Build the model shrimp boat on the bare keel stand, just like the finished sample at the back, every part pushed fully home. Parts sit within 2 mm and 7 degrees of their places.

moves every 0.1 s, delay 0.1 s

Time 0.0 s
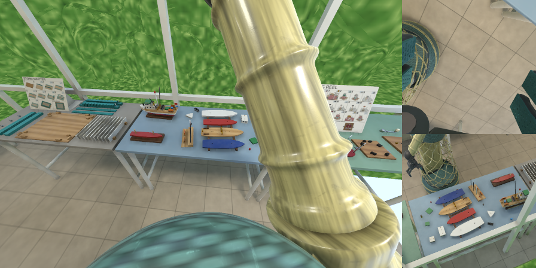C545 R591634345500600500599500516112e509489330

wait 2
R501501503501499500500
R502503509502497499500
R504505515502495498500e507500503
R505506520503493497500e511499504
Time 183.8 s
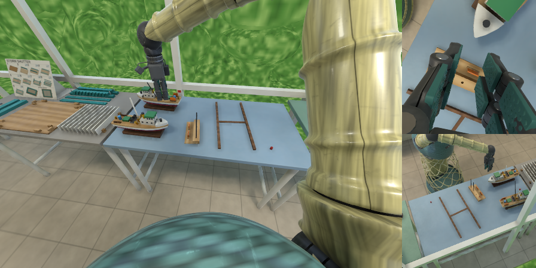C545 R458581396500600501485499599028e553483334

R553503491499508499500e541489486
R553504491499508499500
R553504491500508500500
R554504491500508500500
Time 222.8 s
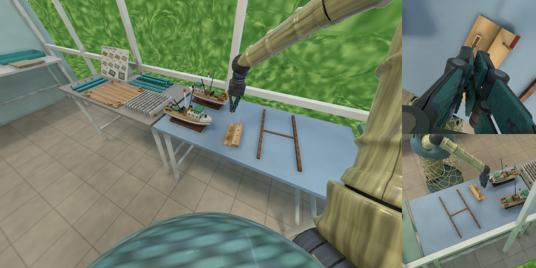C545 R542605414499600498599500489005e589483325

R471460515498487500500e490499503
R465465517498487500500e484502509
R460470519499487501500e479505514
R457476521499486501500e476509518
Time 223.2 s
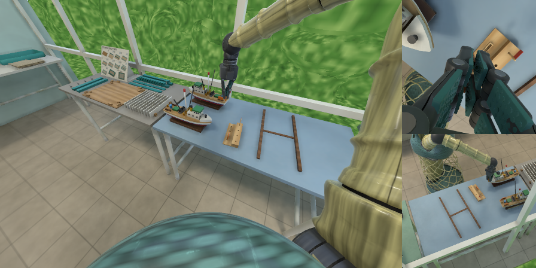C545 R528589421500600495600501509005e582483328

R456480522499486501500
R455484523498486501500
R453486523499485501500
R453489523499486501500
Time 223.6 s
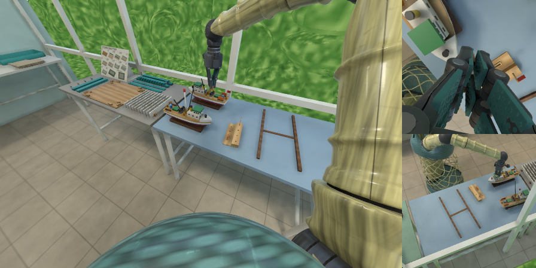C545 R511581430500600492596502528005e573487335

R453491523499486501500
R452494523499486502500e464526524
R452496523499486502500e462529524
R452499523499486502500e458531522
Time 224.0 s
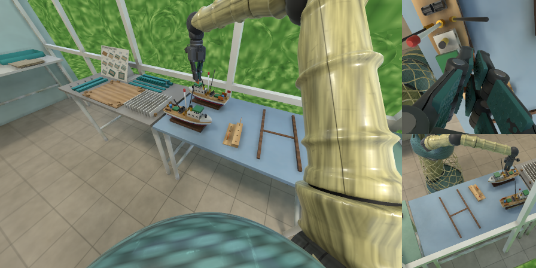C545 R488576442500599490586505550005e552500348

R451503522499486502500e454534521
R451509521499486501500e451539519
R452515520499487501500e449545517
R456525516499487502500
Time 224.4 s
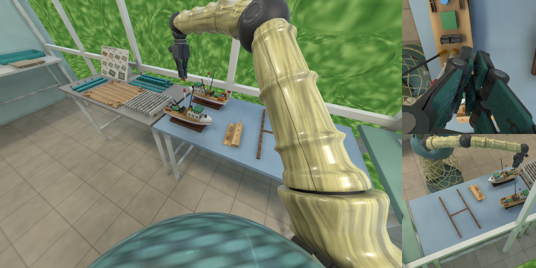C545 R467579451500599487574509567005e530517357

R462534512500487502500
R471543507500488502500
R478549502500489502500
R486552499499489502500
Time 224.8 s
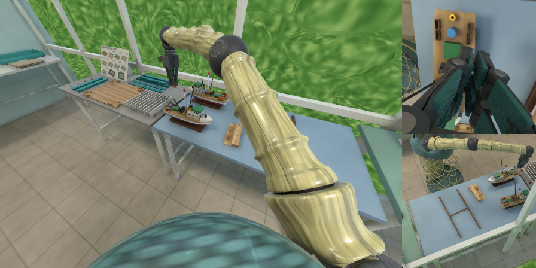C545 R453597455499599485560512579005e517534361

R490551495499489501500
R495546494500491501500
R498537494500494501500
R501520497500497501500e508507504
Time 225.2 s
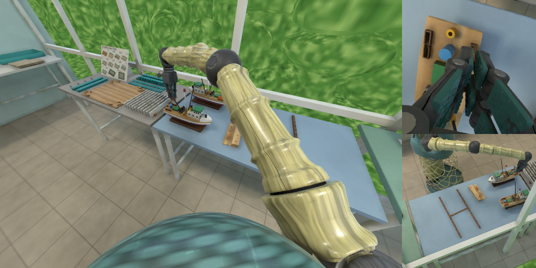C545 R450617452500599484548514586005e517541363

R501506499
hold
hold
R500503499
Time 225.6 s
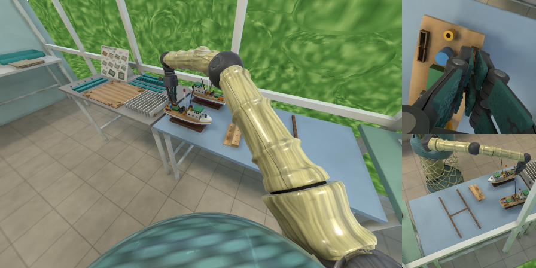C545 R451618452500599484547514587005e519542364

R501506499
R501505500
R501503501
R500502500501499499500
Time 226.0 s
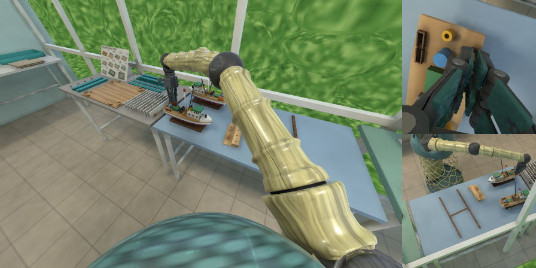C545 R451620452500599484548514587005e519543364

R499501500503499499500
R498500499507500498500
R498501498510500499500
R499501497509500501500
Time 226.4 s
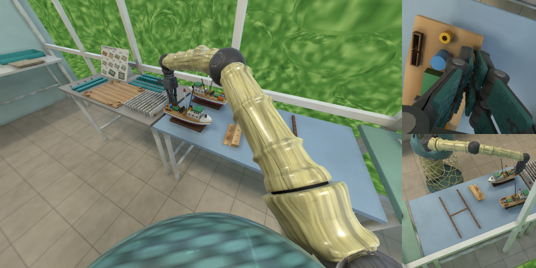C545 R450621452502600494547505588005e520536362

R501502498506500502500
R501504499503500502500
R500505499
hold
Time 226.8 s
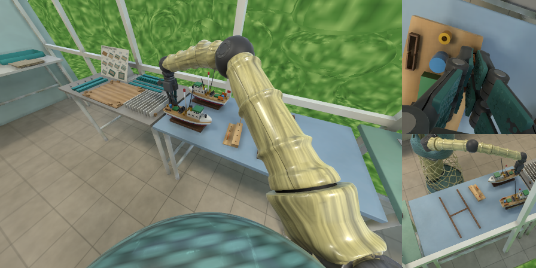C545 R451623451500600500547500588005e523532362

R499503499
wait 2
R500501500
R500500500500500500510
R500500500500500500509
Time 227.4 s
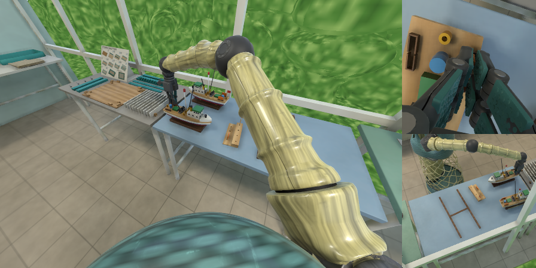C545 R451623451500600500547500588006e523532362

hold
hold
R499497499
R499487499
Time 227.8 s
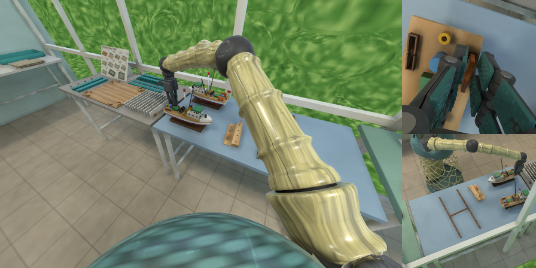C545 R451623451500600500547500588015e524532362

R500474500500501500500
R501463499500503500500
R501456498500506500500
R503451498500509500500e503479491
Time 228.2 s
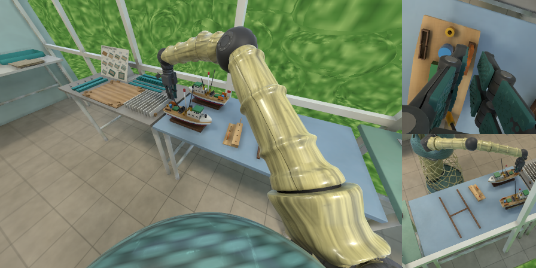C545 R451608451500600500551500586015e524524359

R506448496500510500503e507476490
R513450492499511500500
R519453488499512500500
R527460484500512500500
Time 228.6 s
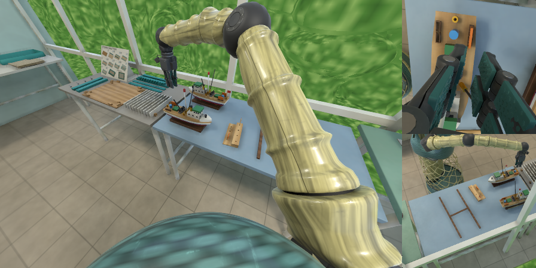C545 R456586447500600500565500576018e529511353

R533468479500513499500
R539478475499513499500
R543487473499513500500e542466479
R544494472499514500500e544470478
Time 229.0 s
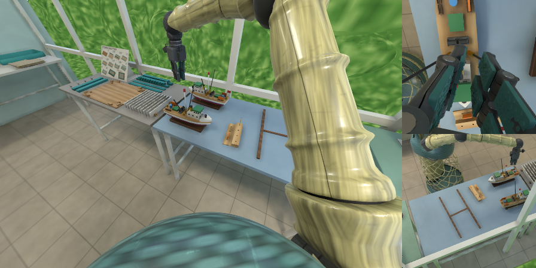C545 R473575437500600500579500561018e545494343

R545500471499514500500
R544504471499514500500
R544507472499515500500
R544509472499515499500
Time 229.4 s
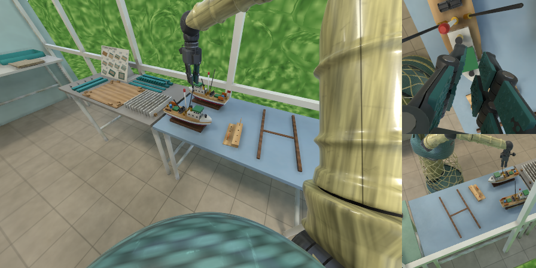C545 R490576426500600500589500545018e558485335

R544512472499514499500e530483477
R542514472500514500500e530486478
R542516473500515500500e527488478
R541519474499514499500
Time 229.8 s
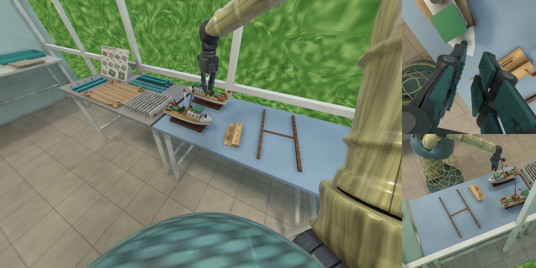C545 R511583412500600500598500521018e574476322

R540522475499514499500
R537527475499514500500
R535530477500513500500
R532535480500513499500e509499495
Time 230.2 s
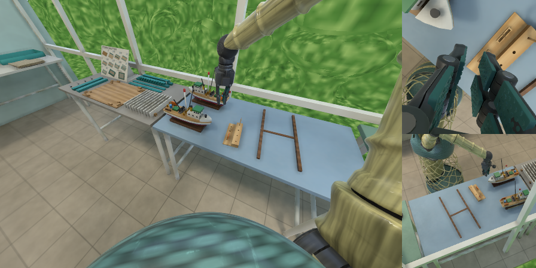C545 R528595401499600500600501500018e582472315

R527540483500513499500
R520545486500512500500
R515548489499512500500
R510550493499511499500e486513522
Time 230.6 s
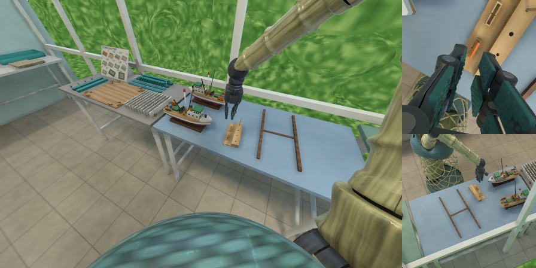C545 R538614394500600500598500480018e581475318

R506550496500510499500e484515525
R503545498501509500500
R501537499501507500500
R500521499500504500500
